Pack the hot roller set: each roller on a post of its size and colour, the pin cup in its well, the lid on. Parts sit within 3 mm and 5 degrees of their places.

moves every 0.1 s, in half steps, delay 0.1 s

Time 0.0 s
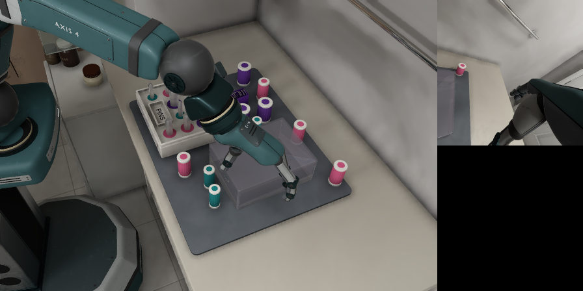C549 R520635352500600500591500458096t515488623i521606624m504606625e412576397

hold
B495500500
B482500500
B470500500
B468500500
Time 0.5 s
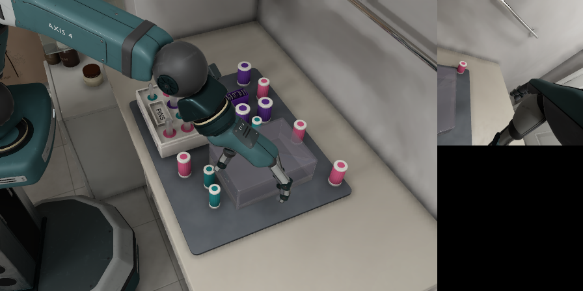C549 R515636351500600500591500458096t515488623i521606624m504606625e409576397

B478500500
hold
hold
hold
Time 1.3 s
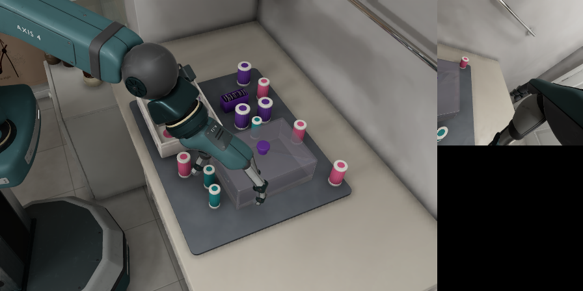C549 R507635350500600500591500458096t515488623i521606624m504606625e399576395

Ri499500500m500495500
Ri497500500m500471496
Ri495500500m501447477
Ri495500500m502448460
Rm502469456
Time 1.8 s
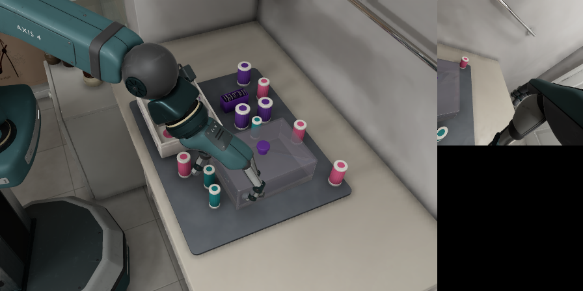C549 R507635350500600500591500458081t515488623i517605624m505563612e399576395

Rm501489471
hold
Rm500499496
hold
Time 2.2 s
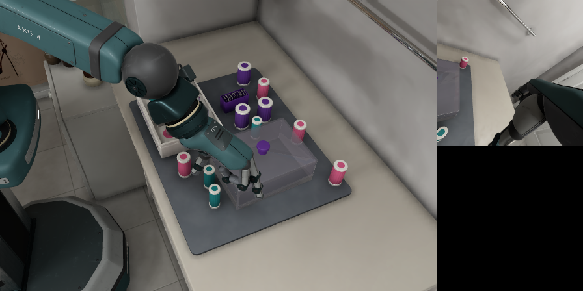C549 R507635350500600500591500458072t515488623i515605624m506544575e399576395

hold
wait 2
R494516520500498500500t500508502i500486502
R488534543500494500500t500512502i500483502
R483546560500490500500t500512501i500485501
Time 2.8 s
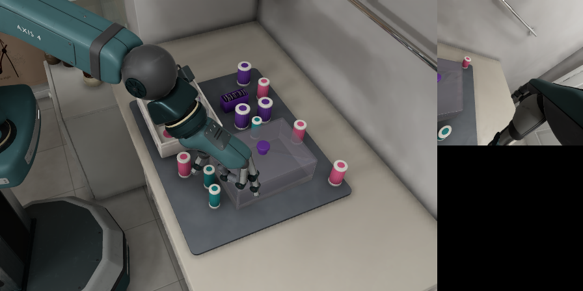C549 R506639354500600500592500460059t515494625i515594626m506543574e397574397

R481556571500488500500t500511500i500489500
R480558575500488500500t500509500i500489500
R481556569500488502500t500510500i500489500
R488544545t500510500i500489500
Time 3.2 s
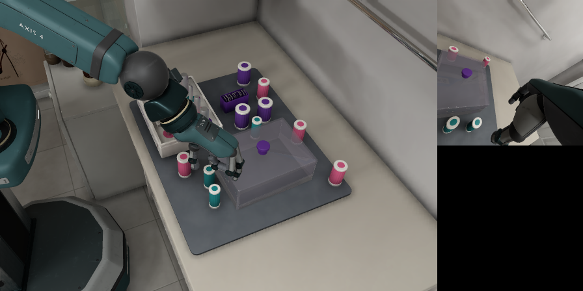C549 R502651369500600500595500469039t515507625i515579626m506543574e393572402

R496530521502498500500t500509500i500495500
R500516510t500509500i500495500
R501508506t500509500
Rt500500499i500495499
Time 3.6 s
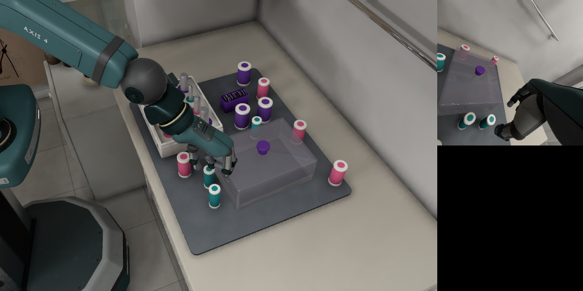C549 R501656372500600500595500469025t515518625i515572626m506543574e394572402

R500502500t500504499i500492499m500500498
Rt500502500i500498500m500501500
Rt500507499i500496499m500500499
Rt500502500i500504500m500500501
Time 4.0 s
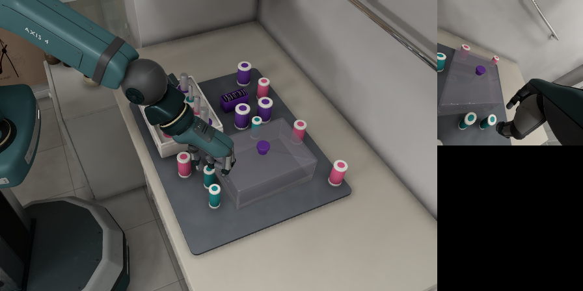C549 R501656372500600500595500469019t515522624i515567625m506544573e394572402

hold
R500504500
R504522499498498500500
R506542499
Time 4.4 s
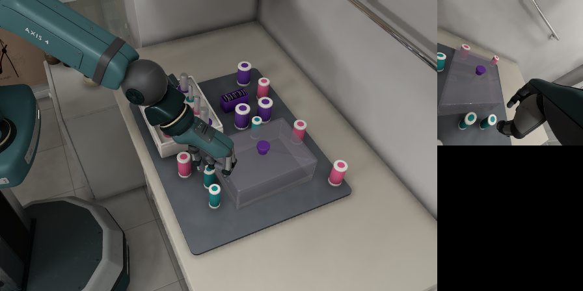C549 R501658372500600500595500470019t515523624i516571625m506543574e395573402

R504558499
R502562500t500504500i500496500
R500550500
R500536500t500504500
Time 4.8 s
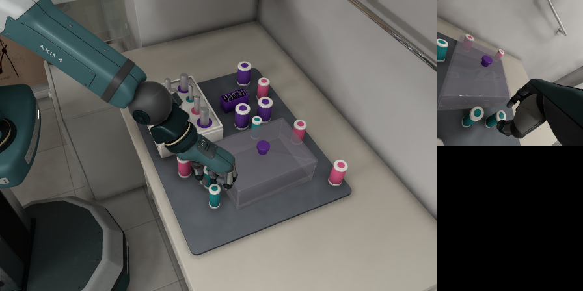C549 R502670372500600500596500470016t515525624i516568625m506543574e400575400

R500518500t500504500i500496500
R500508500
Rt500504500i500496500
R500496500t500499500i499500500
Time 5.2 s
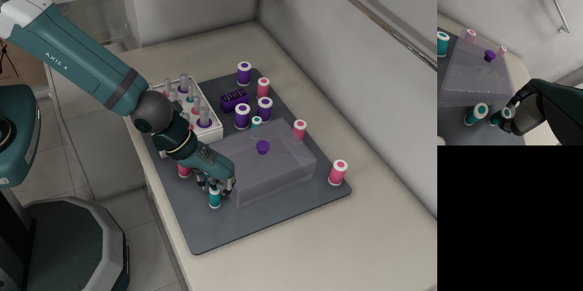C549 R502673372500600500596500470011t515528624i516565625m506543574e401575400

R500472500t500503499i500496499
R498444502t500507498i501492498m500500497
R494418513500498500500t501510497i502491497
R490410531500494500500m500500497
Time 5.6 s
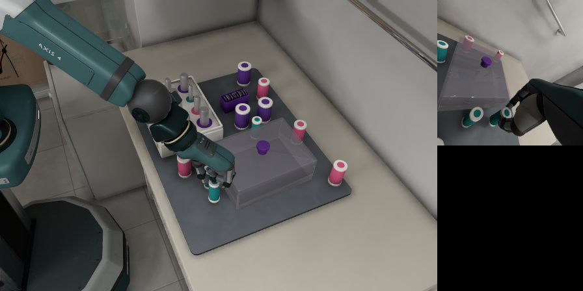C549 R502664373500600500596500471010t515529624i516564625m506543572e398574401

R479428557500490500500t501510498i501491498m500500497
R469452581500486500500m500500497
R464472597500482502500m500500497
R463480603500480502500m500500497
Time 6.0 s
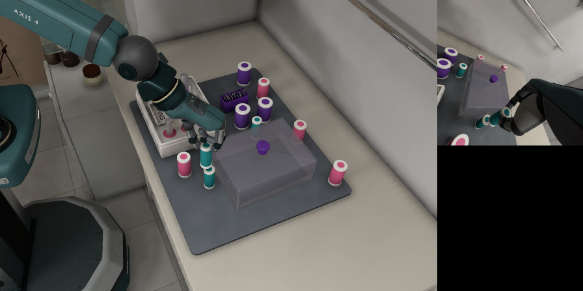C549 R495650389500600499598500481009t516530624i516564625m506544568e384569408

R465484605500480500500
R465484605500478500500m500500497
R463484605500478502500
R462486607502478502500
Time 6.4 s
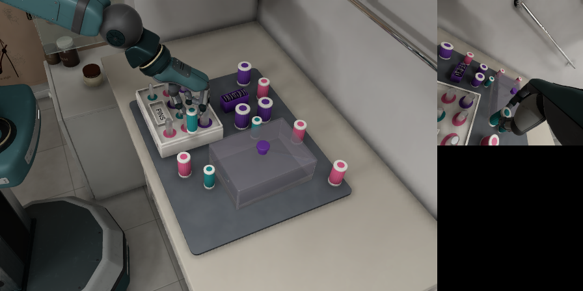C549 R487646411500600499600500498009t516530624i516564625m506544565e374567411

R463486605502476502500t500509498m500501498
R468488596500478500500
R477500568500484500500
R487512539502492502500
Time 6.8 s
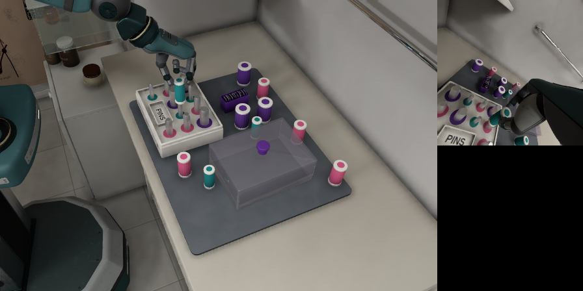C549 R480644429500600499599500513010t515530624i516564625m506545563e368566412

R496512521
R498506511500498500500
R499502506500498500500
R501502504
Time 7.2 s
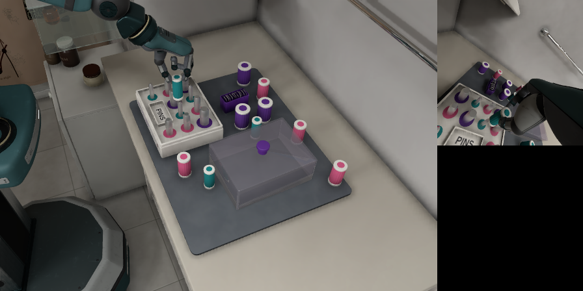C549 R480646432500600499599500515010t515530624i516564625m506545563e368566412

R500502502
hold
hold
hold
R502518500
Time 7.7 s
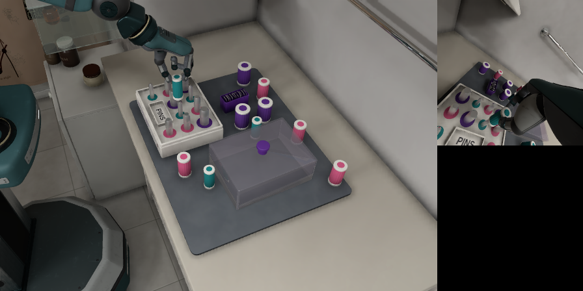C549 R480646432500600500599500515010t515530624i516564625m506545563e369566412

R502538502
R502552500
R500558498
R500550498
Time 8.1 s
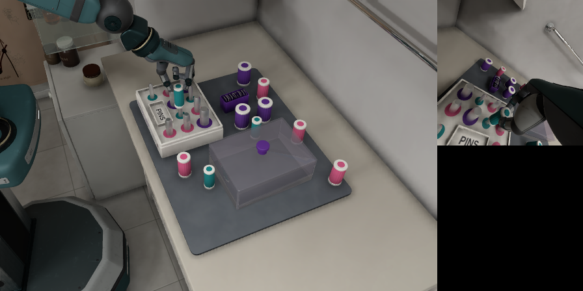C549 R480655432500600500599500515010t515530624i516564625m506545563e372567413

R500536500t501507498i501493498
R500520500t500502499i500498499
R500508500t500499500i500501500
Rt500497500i500503500
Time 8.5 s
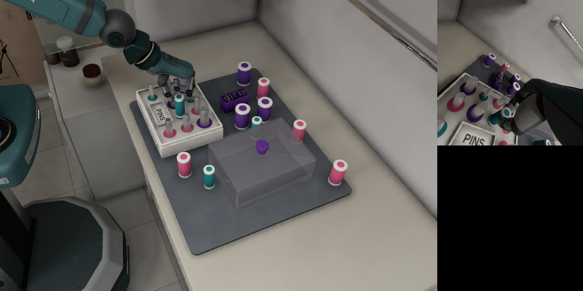C549 R480662432500600500599500515011t515529624i515565625m506545563e375567413

R500500498t500497500i500503500
hold
R500500500t500498500m500499504
Rm500500506
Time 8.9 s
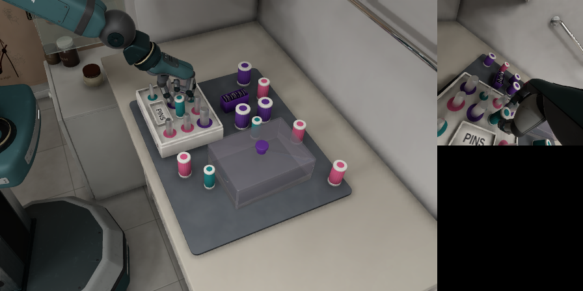C549 R480662432500600500599500515015t515526624i515568625m506544564e375567413

R500494500m500500506
R504472499m500500506
R512452498500502500500t500497500i500502500m500499505
R545464491500504500500
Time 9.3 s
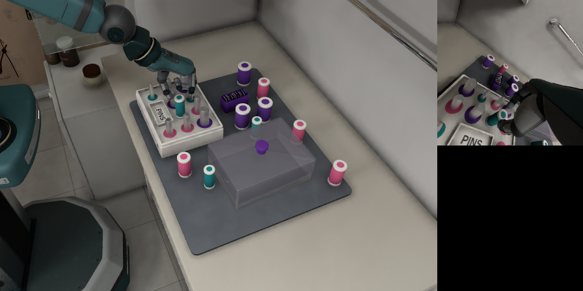C549 R481656432500600500599500514017t515525624i515569625m507544572e374567413

R583490486500506500500t500498500m500500502
R603514484500506500500
R606524481500506498500m500500501
R604526480500506498500
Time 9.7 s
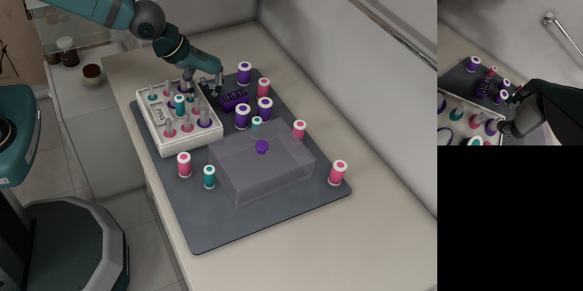C549 R499657429499600500599501510019t515523624i515571625m507543573e387569414

R604528482500506498500
R602528482500506498500
R592526482
R563526488500502498500
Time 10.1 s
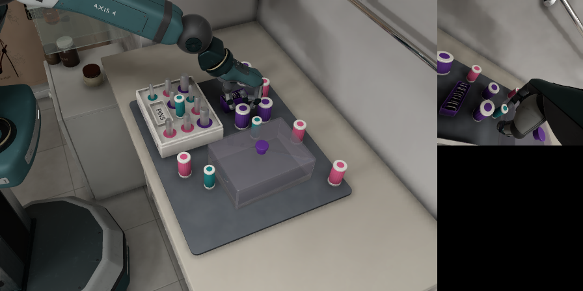C549 R523663425499600500600501506019t515523624i515571625m507543574e412581414

R531524494
R511516496
hold
R502504500
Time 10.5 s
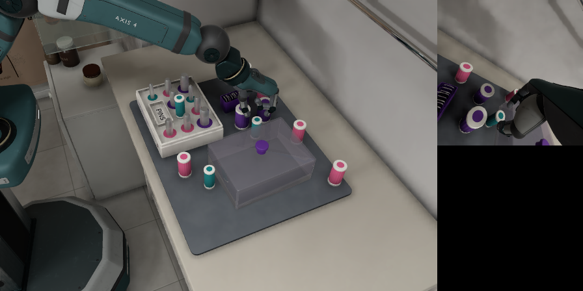C549 R528667424500600500600500506019t515523624i515571625m507543574e416584414

hold
R500502500
hold
hold
hold
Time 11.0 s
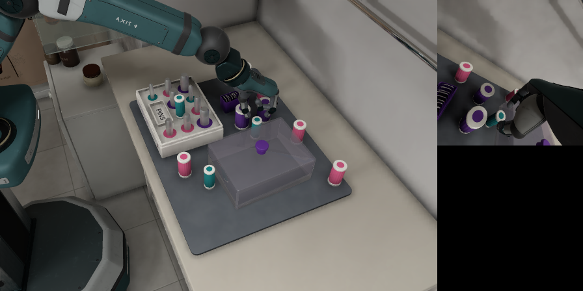C549 R528667424500600500600500506019t515523624i515571625m507543574e416584414

R500512500500502500500
R500524500t500505500i500495500
R500526500
R500520500500500500500i500495500
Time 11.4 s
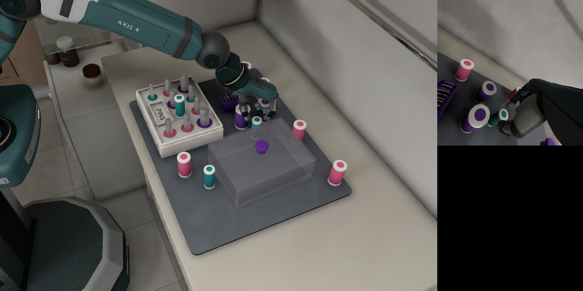C549 R528671424500600500600500505014t515526624i515567625m507543574e418585414

R500512500t500504500i500495500
Ri500495500
Rt500501500i500499500
R498496500t501504499i501496499m500500499
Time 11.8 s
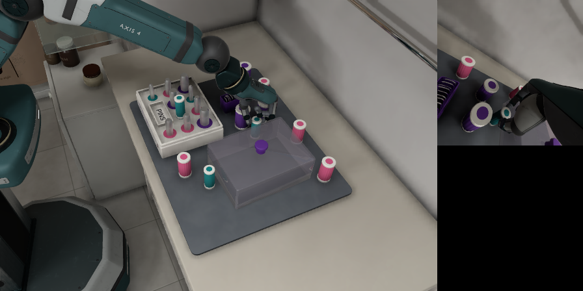C549 R528673424500600500600500505011t515528625i515565626m507543574e418586414

R500474500t501508498i501492497m500500497
R498446500i501491497
R491420504t501510498i501490498m500500497
R482406510500498500500i501491498m500500497
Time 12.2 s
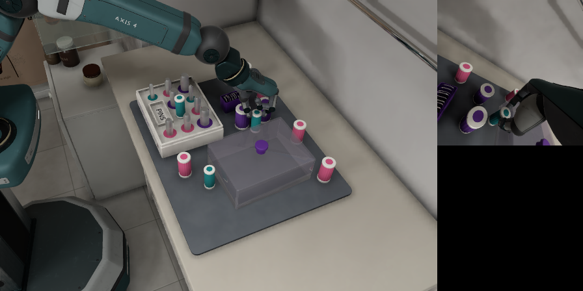C549 R527662424500600500600500505010t515529624i515563625m507543571e414583414

R460410522500496500500m500500497
R441424534500494500500i501490497m500500497
R427436543500492500500t501510497m500500497
R421444544500490502500i502490497m500500497
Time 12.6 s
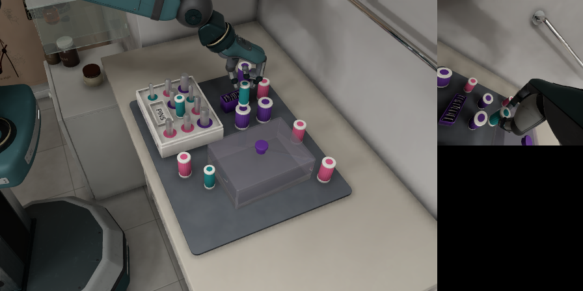C549 R517646430501600500600499509009t515529624i515563625m507543568e404577415

R419448546500488502500t500510497m500500497
R420452548500488502500
R416462551500488502500m500501498
R416480549500486502500
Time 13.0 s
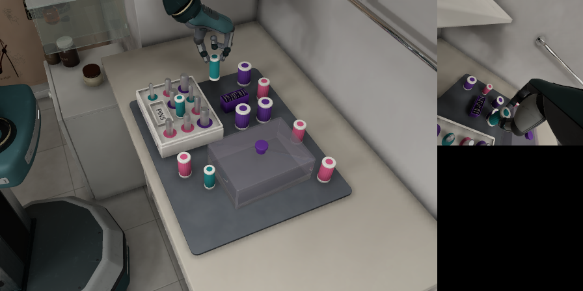C549 R499635439500600500599500517009t515529624i516563625m507543564e387570415

R433522542500488502500
R453558532500492502500
R477560519
R491540508500498500500
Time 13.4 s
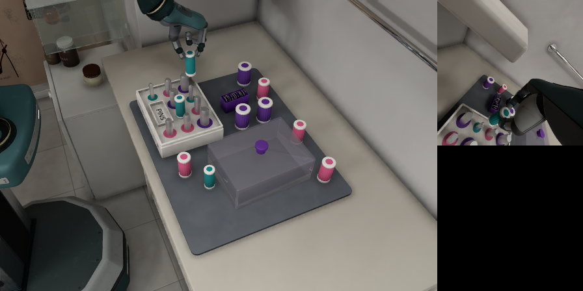C549 R486642447500600500597500524010t515529624i516563625m507544563e376567415

R496520503
R498510502
R500504502
hold
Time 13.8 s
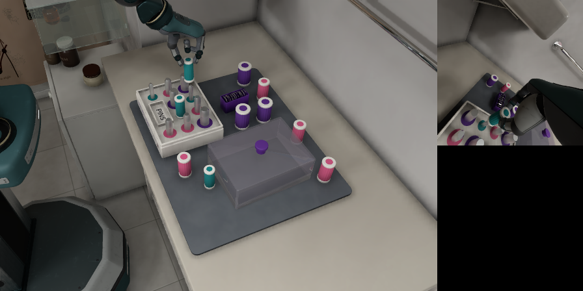C549 R486646447500600500597500525010t515529624i516563625m507544563e377567415

hold
R500500500
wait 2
R502518498
R504538497
R504552497
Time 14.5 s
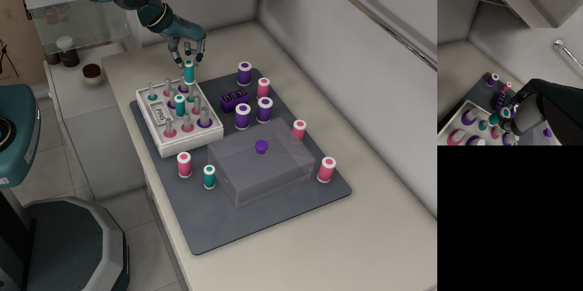C549 R486650447500600500597500525010t515529624i516563625m507544563e379568415

R500556498
R500548500
R500536500t501508498i500493498
R500522500t500503499i500498499
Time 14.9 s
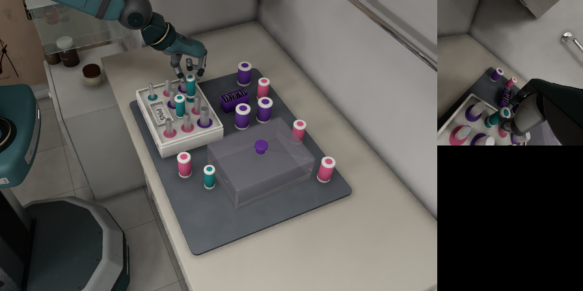C549 R486661447500600500597500525010t515529624i515563625m507544563e383569416

R500508500t500499500i500501500
Rt500497500i501503500
Rt500496500i500503500
Ri500502500
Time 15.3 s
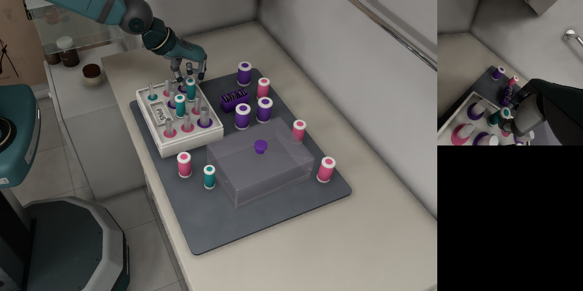C549 R486662447500600500597500525014t515526624i516566625m507544563e383569417

Rt500499500i500502500m500499503
Rm500500506
R500494500
R500472500m499500506
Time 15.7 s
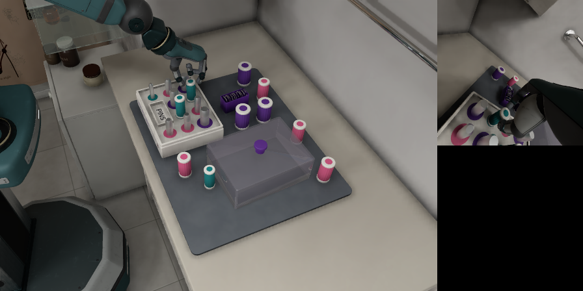C549 R486661447500600500597500525016t515525624i516568625m507544568e383569417

R500444500m499499505
R500418498
R506402499500502500500i499500500m500500502
R522400496
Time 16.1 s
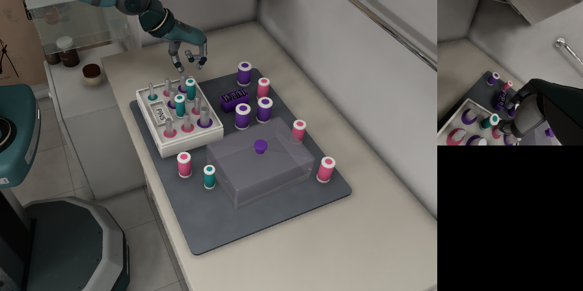C549 R487645447500600500597500525016t515525624i516569625m506543573e378567415

R542410494500504500500t501494500i500506500
R569448490500506500500t501491500i500509500m500500501
R593488486500506500500
R601520484500506500500t500496500
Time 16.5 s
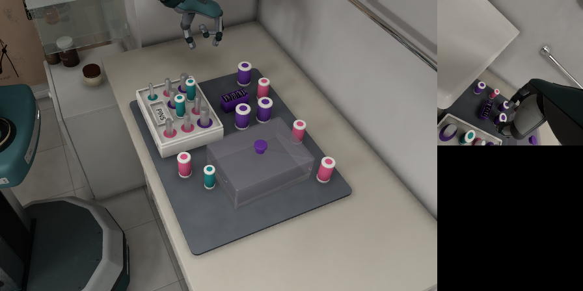C549 R501632445500600500598500521027t515518624i515576626m506543574e388570417

R599538483500506500500i500501500
R595548484500506498500
R593558486500506498500
R583570486500506498500
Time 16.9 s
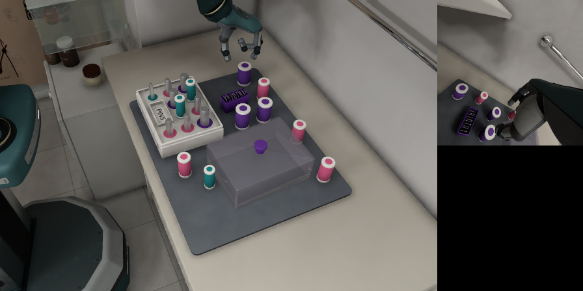C549 R519640442499600500599501517029t515516624i515577626m506543574e403576419

R569582489
R549590492500502498500
R533590493
R517568495502502498500
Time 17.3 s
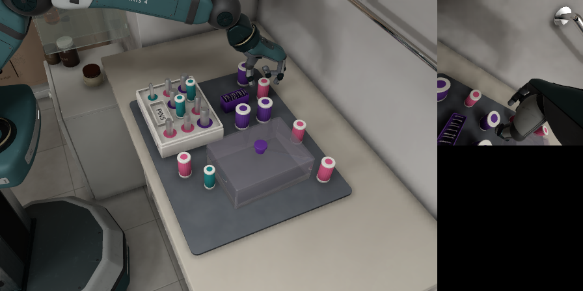C549 R534661440499600500599501515029t515516624i515577626m506543574e421588420

R506542497
R500522500
R500510500
R500504500
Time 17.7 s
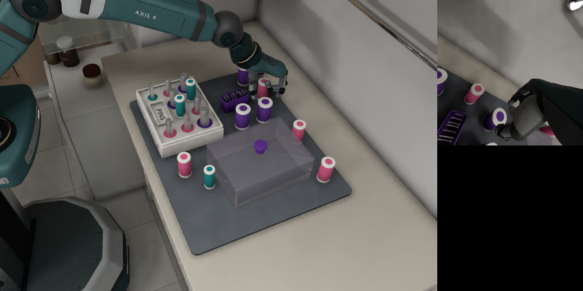C549 R534667440500600500599500514029t515516624i515577626m506543574e422590420

hold
R500502500
hold
hold
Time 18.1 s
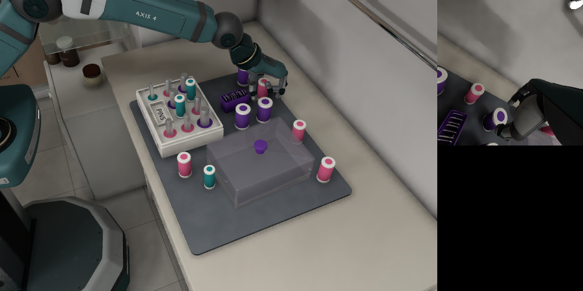C549 R534667440500600500599500514029t515516624i515577626m506543574e422590420

hold
R498512500
R498524500t500505500i500495500
R500526500
R500518500t500505500i500495500
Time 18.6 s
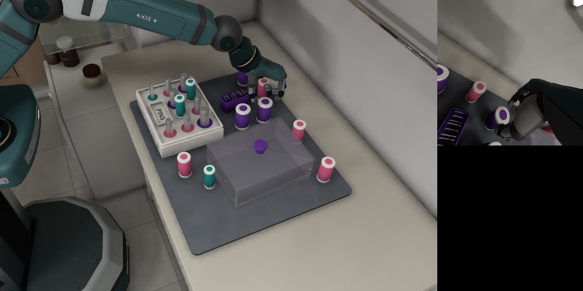C549 R534671440500600500599500514026t515518624i515575626m506543574e423591420

R498510500498498500500t500504500i500495500
R500506500t500504500i500495500
R500502500500500500500t500499500i500499500
R500496500t500503499i500496499m500500499
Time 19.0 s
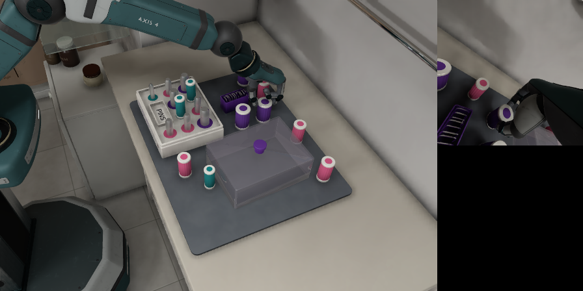C549 R534673440500600500599500515021t515522624i515571626m506543574e424591420

R500474500t500508499i501492498m500500497
R498444498t501511498i501490498
R487418494m500500497
R471410489500502500500t501510498i501489498m500500497
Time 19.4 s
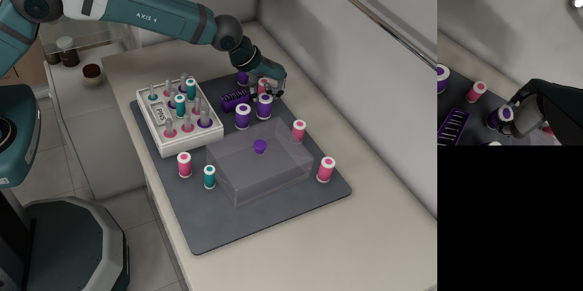C549 R534664440500600500599500515019t515523624i515570625m506543571e420588420

R443426479m500500497
R419450469500504502500m500500497
R405468464500504502500t500510498m500500497
R401480464500504500500
